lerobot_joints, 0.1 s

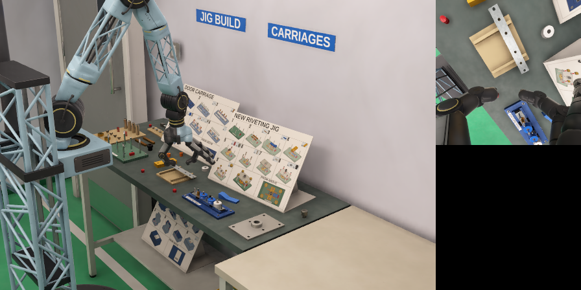R joints 32 26 19 139 -28 12 46, 487 -99 93, 9 2 -100, 83 -56 6, 37, tips 0 -32 158, 30 124 157, 0 29 160, -30 125 157. Torso joints 529. Base. Camera -752 -1840 1011, 59 72 -36, 77 -64 0
{"j1.pos": 31.6, "j2.pos": 26.4, "j3.pos": 18.7, "j4.pos": 139.5, "j5.pos": -28.1, "j6.pos": 11.8, "j7.pos": 46.1, "grip.pos": 25, "thumb_x.pos": 0.0, "thumb_y.pos": -31.5, "thumb_z.pos": 157.9, "index_x.pos": 30.3, "index_y.pos": 124.3, "index_z.pos": 156.9, "middle_x.pos": 0.0, "middle_y.pos": 29.1, "middle_z.pos": 160.4, "ring_x.pos": -30.3, "ring_y.pos": 124.9, "ring_z.pos": 156.6, "t1.pos": 528.7, "forward.pos": 0.0, "left.pos": 0.0, "turn_left.pos": 0.0}

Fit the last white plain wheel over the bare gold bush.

{"j1.pos": 39.9, "j2.pos": 29.8, "j3.pos": 30.4, "j4.pos": 137.4, "j5.pos": -34.2, "j6.pos": 15.6, "j7.pos": 28.5, "grip.pos": 24, "thumb_x.pos": 0.0, "thumb_y.pos": -31.4, "thumb_z.pos": 157.9, "index_x.pos": 30.3, "index_y.pos": 124.1, "index_z.pos": 157.1, "middle_x.pos": 0.0, "middle_y.pos": 29.2, "middle_z.pos": 160.3, "ring_x.pos": -30.3, "ring_y.pos": 125.3, "ring_z.pos": 156.2, "t1.pos": 529.0, "forward.pos": 0.1, "left.pos": 0.0, "turn_left.pos": 0.0}
